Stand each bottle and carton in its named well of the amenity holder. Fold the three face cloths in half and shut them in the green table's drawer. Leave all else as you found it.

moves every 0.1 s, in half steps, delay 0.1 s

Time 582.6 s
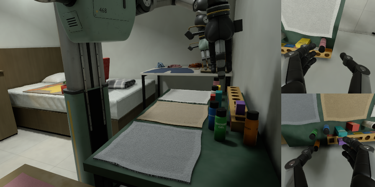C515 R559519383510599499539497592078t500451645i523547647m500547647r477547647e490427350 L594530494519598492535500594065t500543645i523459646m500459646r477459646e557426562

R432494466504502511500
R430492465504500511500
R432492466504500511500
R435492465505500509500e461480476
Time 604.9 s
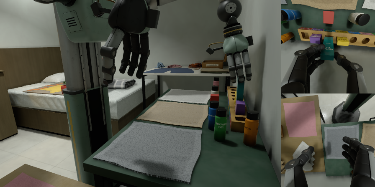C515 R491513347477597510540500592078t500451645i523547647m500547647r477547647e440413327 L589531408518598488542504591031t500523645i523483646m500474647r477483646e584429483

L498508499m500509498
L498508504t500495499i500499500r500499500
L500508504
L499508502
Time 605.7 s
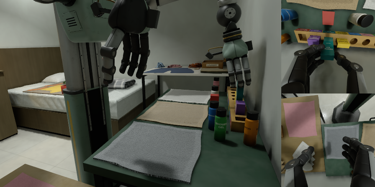C515 R491513347477597510540500592078t500451645i523547647m500547647r477547647e440413327 L588535407519598490542501591031t500524645i523483646m500474647r477483646e584431480

L498508504
L499508502
L499508502
L499508502
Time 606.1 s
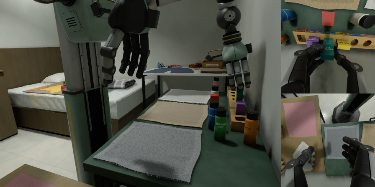C515 R491513347477597510540500592078t500451645i523547647m500547647r477547647e440413327 L588538407519598490542501591031t500524645i523482646m500474647r477483646e584433480

L499508502
L499508502
L498508504
hold
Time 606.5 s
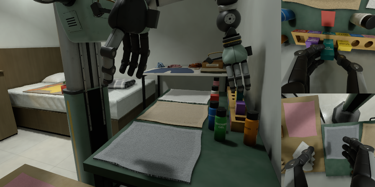C515 R491513347477597510540500592078t500451645i523547647m500547647r477547647e440413327 L588540407519598490542501591031t500524645i523482646m500474647r477483646e584434479

L499498502
hold
hold
hold
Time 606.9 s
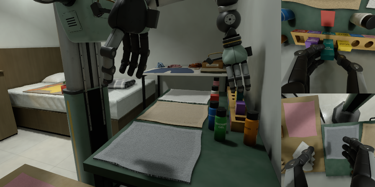C515 R491513347477597510540500592078t500451645i523547647m500547647r477547647e440413327 L589540407519598490542501591031t500524645i523482646m500475647r477483646e584434479

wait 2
Lt500495499m500508498
Lt500498499m500503499
Lt500501500m500499500
Li500499500r500499500
Lt500501500i500498500m500499500r500498500
Lt500501500m500499500
Lt500503500i500497500m500498500r500497500
L496498503t500506500i500492501m500495500r500492501
Lt500508500i500489501m500493500r500489501
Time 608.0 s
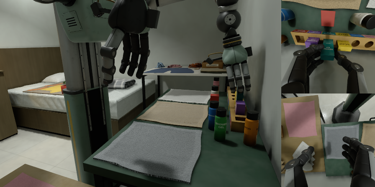C515 R491513347477597510540500592078t500451645i523547647m500547647r477547647e440413327 L589540407519598490542501591036t500526645i523481646m500472647r477481646e584434479

L499498502m500495500
Li500494500m500499499r500494500
Li500497500m500501499r500497500
Li500498500r500498500
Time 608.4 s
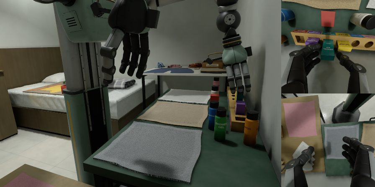C515 R491513347477597510540500592078t500451645i523547647m500547647r477547647e440413327 L588540407519598490542501591048t500533645i523470647m500467647r477470647e584434479

Lm500501500
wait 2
L499484502
L496466503
L488450505
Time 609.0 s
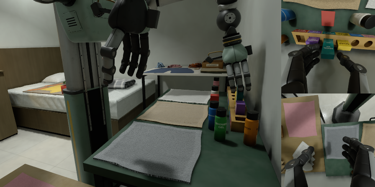C515 R491513347477597510540500592078t500451645i523547647m500547647r477547647e440413327 L588538407519598490542501591047t500534645i523469646m500468647r477469646e584434480

L478444509
L456462516502498501500
L439486524
L434502525502498501500e497496492
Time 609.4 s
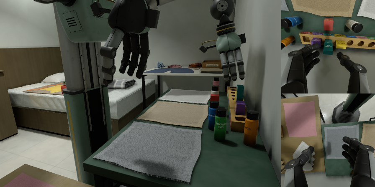C515 R491513347477597510540500592078t500451645i523547647m500547647r477547647e440413327 L581529410519598491541501591047t500534645i523469646m500468647r477469646e584428482

L437510524503498504500e497500487
L453532519e499516484
L471554513
L488566507500500500500
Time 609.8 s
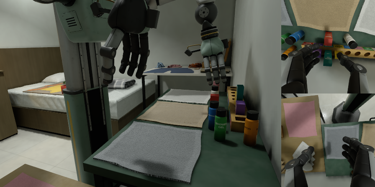C515 R490513347477597510540500592078t500451645i523547647m500547647r477547647e440413327 L570534414518598492540500592047t500534645i523469646m500468647r477469646e584429480

L496566503
L499556502
L499538502
L498518504
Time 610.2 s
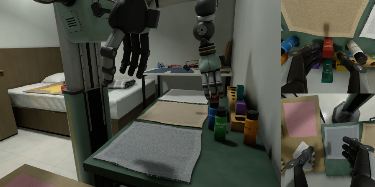C515 R491513347477597510540500592078t500451645i523547647m500547647r477547647e440413327 L569547414518598492540500592047t500534645i523469646m500468647r477469646e584438477

hold
hold
hold
L500500500
hold
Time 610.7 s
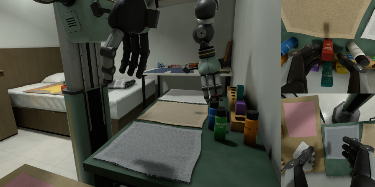C515 R491513347477597510540500592078t500451645i523547647m500547647r477547647e440413327 L569549415518598492540500592047t500534645i523469646m500468647r477469646e584440477

Lt500496499i500503500m500503500r500503500
L501498503t500497499i500501500m500501500r500501500
Lt500494499i500503500m500502500r500503500
Lt500498500m500502500
Lt500495500i500506500m500506500r500506500
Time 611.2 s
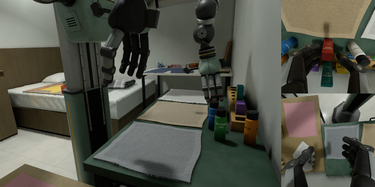C515 R491513347477597510540500592078t500451645i523547647m500547647r477547647e440413327 L569549414518598492540500592043t500531645i523470646m500470647r477470646e584440477

Lt500493500i500508500m500509500r500508500
Li500506500m500507500r500506500
Lt500496500i500501500m500501500r500501500
Lt500500501i500501500m500501500r500501500
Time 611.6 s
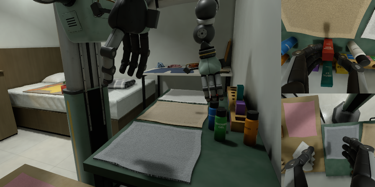C515 R491513347477597510540500592078t500451645i523547647m500547647r477547647e440413327 L569549414518598492540500592029t500525645i523477647m500477647r477477647e584440477

Lt500501500i500504500r500504500
Lt500498500i500502500r500502500
Lt500493498i500503499m500504499r500503499
Lt500489497i500504499m500506499r500504499
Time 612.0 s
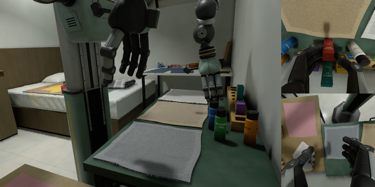C515 R491513347477597510540500592078t500451645i523547647m500547647r477547647e440413327 L569549414518598492540500592029t500524645i523480646m500477647r477480646e584440477

hold
Lm500508498
Li500503499m500511497r500502499
Lt500493498r500502500
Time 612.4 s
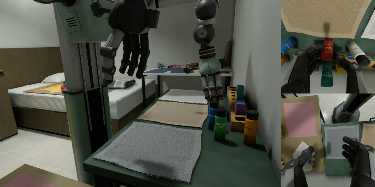C515 R491513347477597510540500592078t500451645i523547647m500547647r477547647e440413327 L569549414518598492540500592025t500520644i523484645m500477647r477483645e584440477

hold
Li500500501
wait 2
L499484502
L499468502
L497450501t500494499e498468504
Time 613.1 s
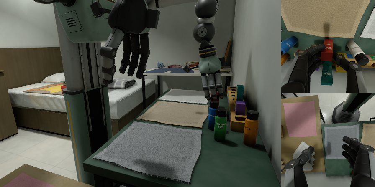C515 R491513347477597510540500592078t500451645i523547647m500547647r477547647e440413327 L569547414518598492540500592025t500519644i523484646m500477647r477484646e584439477

L496440503e498460508
L500434500t500495499e495456506
L501436498m500508498e495462506
L503444484t500496499i500499500r500499500
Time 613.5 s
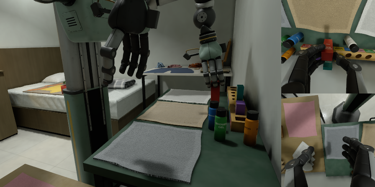C515 R490513347477597510540500592078t500451645i523547647m500547647r477547647e440413327 L569534414518598492540500592025t500520645i523484646m500477647r477485646e584431479

L508452466
L510472452t500497499m500507498
L512490444500502500500i500499500
L512498439r500499500
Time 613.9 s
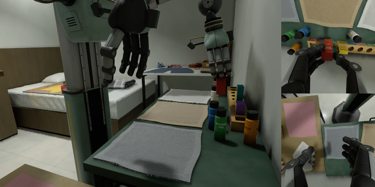C515 R491513347477597510540500592078t500451645i523547647m500547647r477547647e440413327 L571526406518598492540500592025t500520645i523484646m500477647r477484646e582426476

L514498440499502502500i500499500m500509498
L514498440
L513500442498502499500t500495498m500510497r500501500
L513504442498502499500i500501500e477506451
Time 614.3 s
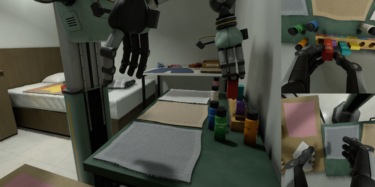C515 R491513347477597510540500592078t500451645i523547647m500547647r477547647e440413327 L575526392517598492541501591025t500521645i523483646m500477647r477483646e579427466

L513512446
L508532466
L503550484t500494498
L501548498
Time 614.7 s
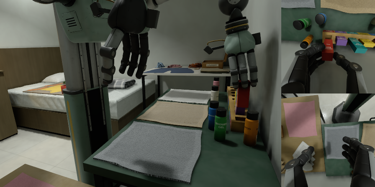C515 R490513347477597510540500592078t500451645i523547647m500547647r477547647e440413327 L577532381517598492542501591025t500521645i523484646m500478647r477484646e575430456

L500536504
L500516504
hold
L499498502
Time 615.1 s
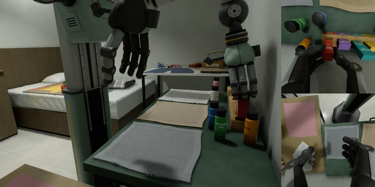C515 R491513347477597510540500592078t500451645i523547647m500547647r477547647e440413327 L577538381517598491542501591025t500521645i523484646m500478647r477484646e574436454

hold
L500500504499502502500
L500502504
L499504506498502504500
L500506504
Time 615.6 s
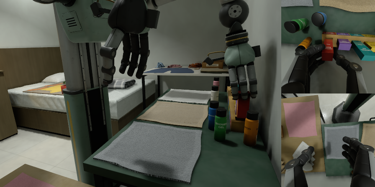C515 R491513347477597510540500592078t500451645i523547647m500547647r477547647e440413327 L577539381516598490543502590025t500521645i523484646m500478647r477484646e575436455

L500506504
L498508504
L499508502
L499508502
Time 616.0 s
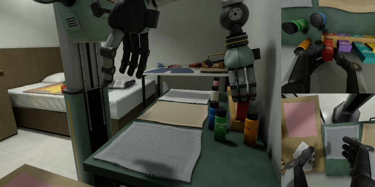C515 R490513347477597510540500592078t500451645i523547647m500547647r477547647e440413327 L577541382515598490543503590025t500521645i523484646m500478647r477484646e575437456

L498508504
L498508504
L501508503
L499508502
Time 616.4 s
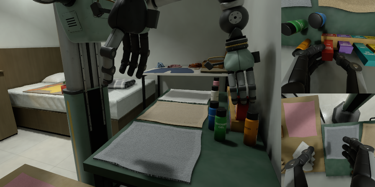C515 R491513347477597510540500592078t500451645i523547647m500547647r477547647e440413327 L577543381515598490543503590025t500521645i523484646m500478647r477484646e575439455

L499506502
L499508502
L498508504
L498508504
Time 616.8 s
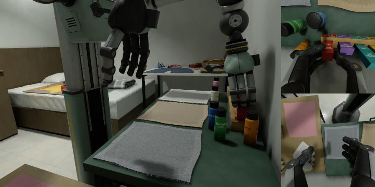C515 R490513347477597510540500592078t500451645i523547647m500547647r477547647e440413327 L577545381515598490543503590025t500521645i523484646m500478647r477484646e575440455

L499508502
L499508502
L498506504e496502494
L498504504e496500494
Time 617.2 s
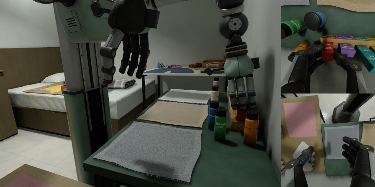C515 R491513347477597510540500592078t500451645i523547647m500547647r477547647e440413327 L577547381515598490543503590025t500521645i523484646m500478647r477484646e575441454

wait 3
Lt500497500m500505499
Lt500501500m500501500
Li500499500m500499500r500499500
hold
Lt500501500i500498500m500499500r500498500
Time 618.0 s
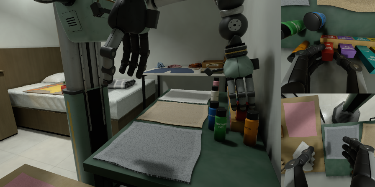C515 R490513347477597510540500592078t500451645i523547647m500547647r477547647e440413327 L577547381515598490543503590028t500522645i523483646m500476647r477484646e575441454

L501498503i500498500m500499500r500498500
Lt500506500i500494500m500495500r500494500
Lt500507500i500491500m500493499r500491500
Lm500495499r500491501
Li500494501m500499500
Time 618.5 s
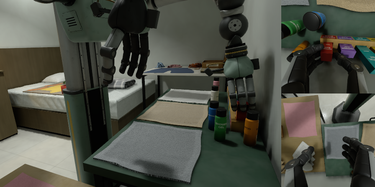C515 R491513347477597510540500592078t500451645i523547647m500547647r477547647e440413327 L577547382515598490543503590035t500526645i523479646m500472647r477479646e575441454

Lm500502500
Lt500502500
hold
hold
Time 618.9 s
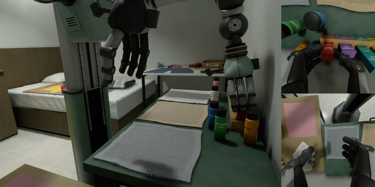C515 R490513347477597510540500592078t500451645i523547647m500547647r477547647e440413327 L577547381515598490543503590039t500528645i523473647m500471647r477473647e575441454

L498484504m500501500
L498468504t500502501
L498450499
L495440493500502500500t500502500i500498500m500498500r500498500
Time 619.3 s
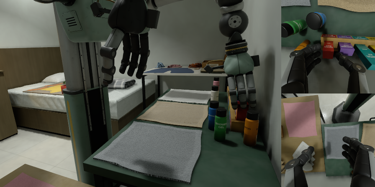C515 R491513347477597510540500592078t500451645i523547647m500547647r477547647e440413327 L577544381515598490543503590039t500529645i523473647m500472647r477473647e575439455

L491450473497504496500t500502500i500497500r500497500
L485470453497508492500
L481486439498510490500e459494442
L481496435496510489500m500499500
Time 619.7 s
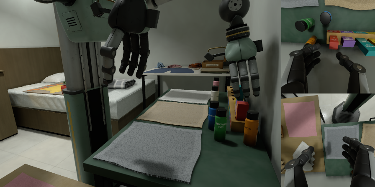C515 R491513347477597510540500592078t500451645i523547647m500547647r477547647e440413327 L576534375517598488547503588043t500531645i523471647m500471647r477471647e572434451

L482504437495510488500
L483512445495508488500
L487532462497506492500
L494550481
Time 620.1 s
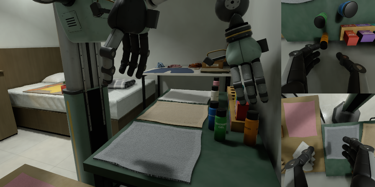C515 R490513347477597510540500592078t500451645i523547647m500547647r477547647e440413327 L572535361524596484553501585044t500532645i523470647m500470647r477470647e564436440

L498550495
L499538502
L500518504
hold
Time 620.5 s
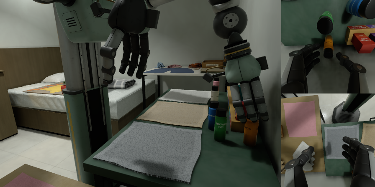C515 R491513347477597510540500592078t500451645i523547647m500547647r477547647e440413327 L571546358525595484554500584044t500532645i523470647m500470647r477470647e561443436

hold
hold
L502498505t500498500i500502500m500502500r500502500
Lt500494500i500506500m500505500r500505500
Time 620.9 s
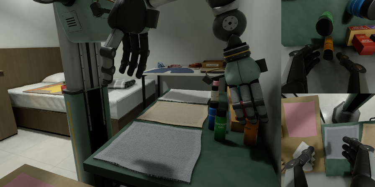C515 R490513347477597510540500592078t500451645i523547647m500547647r477547647e440413327 L571546358525595483554500584044t500532645i523470647m500470647r477470647e561444436

Lt500491500i500509500m500509500r500509500
Lt500489500i500511500m500511500r500511500
Lt500497500i500501500m500501500r500501500
Lt500495498i500503499m500502499r500502499
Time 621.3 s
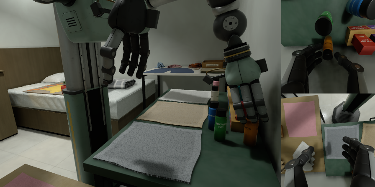C515 R491513347477597510540500592078t500451645i523547647m500547647r477547647e440413327 L571546358525595483554500584029t500525645i523478647m500477647r477478647e561443436

Lt500498500i500502500m500502500r500502500
Lt500495500i500505500m500505500r500505500
Li500505500
Lt500499500i500501500m500501500r500499500
